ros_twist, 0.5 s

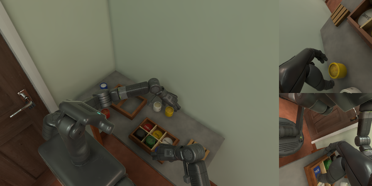R 314 -164 136, 25 18 -95, -58 81 0, 61, tips 15 8 124, 24 84 125, 6 85 126, -10 40 66, -22 39 60. L 631 10 78, 31 7 -95, -22 98 0, 61, tips 15 -9 124, 23 -85 126, 7 -85 126, -10 -40 66, -21 -39 60. Camera -45 -315 1072, 49 42 -76, 66 -75 1

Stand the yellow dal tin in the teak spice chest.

right_twist: {linear: {x: 0.000, y: 0.000, z: 0.000}, angular: {x: 0.00, y: 0.00, z: 0.00}}
right_gripper: {position: 0.062}
right_thumb: {thumb_x: 0.000, thumb_y: 0.000, thumb_z: 0.000}
right_index: {index_x: 0.000, index_y: 0.000, index_z: 0.000}
right_middle: {middle_x: 0.000, middle_y: 0.000, middle_z: 0.000}
right_ring: {ring_x: 0.000, ring_y: 0.000, ring_z: 0.000}
right_little: {little_x: 0.000, little_y: 0.000, little_z: 0.000}
left_twist: {linear: {x: 0.001, y: 0.001, z: -0.048}, angular: {x: 0.00, y: 0.00, z: 0.00}}
left_gripper: {position: 0.062}
left_thumb: {thumb_x: 0.000, thumb_y: 0.000, thumb_z: 0.000}
left_index: {index_x: 0.000, index_y: 0.000, index_z: 0.000}
left_middle: {middle_x: 0.000, middle_y: 0.000, middle_z: 0.000}
left_ring: {ring_x: 0.000, ring_y: 0.000, ring_z: 0.000}
left_little: {little_x: 0.000, little_y: 0.000, little_z: 0.000}
